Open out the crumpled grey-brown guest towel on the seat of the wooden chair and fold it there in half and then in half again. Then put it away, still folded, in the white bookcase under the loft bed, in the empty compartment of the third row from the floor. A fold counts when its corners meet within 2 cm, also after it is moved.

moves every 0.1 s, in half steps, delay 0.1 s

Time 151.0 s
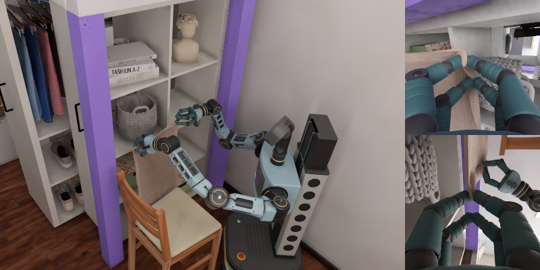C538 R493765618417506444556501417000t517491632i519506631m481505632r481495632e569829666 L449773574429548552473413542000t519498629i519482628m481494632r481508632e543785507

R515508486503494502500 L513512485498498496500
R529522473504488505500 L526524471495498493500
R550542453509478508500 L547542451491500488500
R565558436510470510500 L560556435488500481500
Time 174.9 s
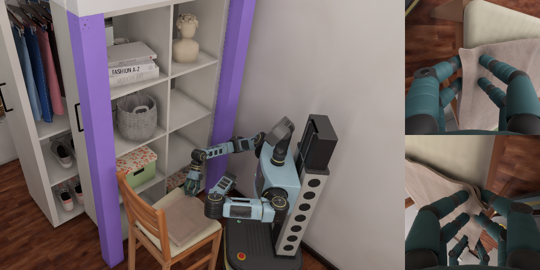C538 R517873593486579440556556560013t518488632i519517632m481510631r481488631e586841670 L547874561468589467439454435016t519516632i519484633m481483632r481516632e542801510

Rr500506500 Lt500497499i500506498m500505498r500495498
Rt500501499m500494499r500506499 Lt500488495i500519492m500518492r500482492
Rm500492499r500507499 Lt500479491i500531483m500530484r500469483
Rm500496499r500508499 Lt500475487i500537476m500537477r500463476
Rt501503499i500496499m500495498r500505498 Lt500480489m500533479r500468478
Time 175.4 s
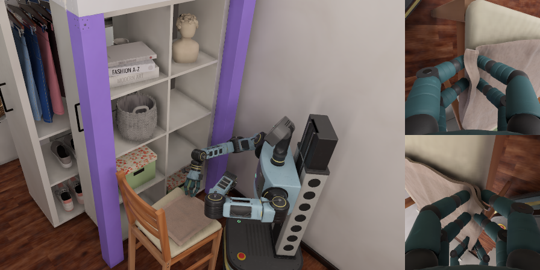C538 R517873593486579440556556560012t518489632i519517632m481509633r481490633e586841670 L547874561468589468439454435003t519509629i519489631m481488630r481509630e542801510

Rt501512495i500483493m500482490r500518490 Lt500482490r500469479
Rt500520490i500471485m500470481r500530481 Li500533478
Rt500521489i500470484m500468479r500532479
Rt500515492i500478489m500474484r500525485
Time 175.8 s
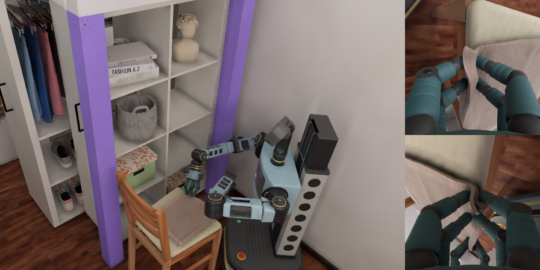C538 R517872593486579440556556560004t519492630i519512630m481508632r481492632e586841670 L547874561468589468439455435002t519508628i519490630m481488630r481509630e542801510

Rt500514494i500480491m500475486r500523487
Rt500513494i500481492m500476487
Rt500514493i500480490m500475485r500524486
Rt500515493i500479490m500474485
Rt500515492i500478489m500473484r500526484
Rt500516492i500477488m500472483r500527484
R498496496t500517491i500476487m500471482r500528482 L495496493
R496482495i500475486m500470480r500529481 L492482491
R492460491500502500500t500516492i500477488m500472483r500527484 L488458489500502500500
R487434486t500512494i500483492m500478487r500521488 L487434486
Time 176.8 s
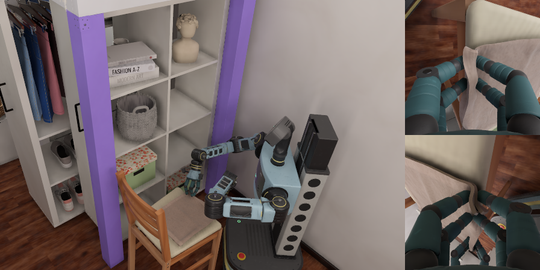C538 R517872593486579440557556561003t519493630i519512630m481508632r481493632e585841670 L547873561468589468439455435002t519508628i519490630m481489630r481508630e542801510

R485414482499504502500t500510496i500486495m500481490r500518491 L488416489500504500500
R486406485499506502500t500511495i500485494m500479489r500519490 L485406489499506502500e502430480
R485404489500514500500t500510495i500486494m500480490r500518490e466478487 L475402488499514502500e506416473
R488402498500524500500t500510495e472480493 L460402486498524503500e509416464
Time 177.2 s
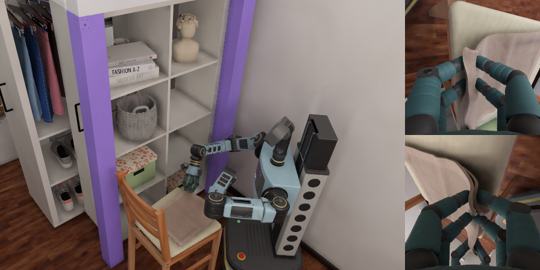C538 R515860590484579440558556559004t519492631i519512630m481508632r481492632e581838669 L545862559467589468438455436001t519508628i519490630m481489630r481508630e542794506

R490404506500536500500 L444402484496536502500
R491402511500544500500 L434400483496544502500
R491402516500548500500 L428398484497548505500
R492402518500550500500 L424398484497550505500
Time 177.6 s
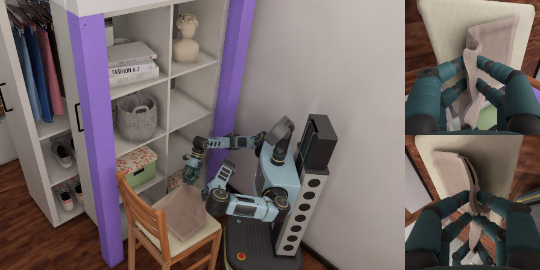C538 R512843591473579445569556547004t518492631i519512630m481508632r481492632e576834669 L535844557461588475427453450001t519508628i519490630m481489630r481508630e545780496

R492402518499550502500 L422398483497550505500
R493404517499552502500 L422400483497552505500
R491408516499552502500 L422404488498552508500m500531480
R490416517500552500500 L421414494498552508500
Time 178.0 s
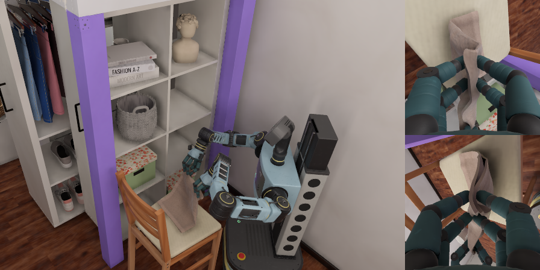C538 R511829594460579453578556529003t518492631i519512630m481508632r481492632e572830669 L524830555454587484418452470001t519508628i519491630m481489630r481508630e548775488

R490426517500550500500r500519490 L421426505499552511500
R490438517500550500500 L418438518500550512500
R488448516500550500500e466456487 L418446527501550514500
R488454516500550500500e471448495 L417452533503550515500
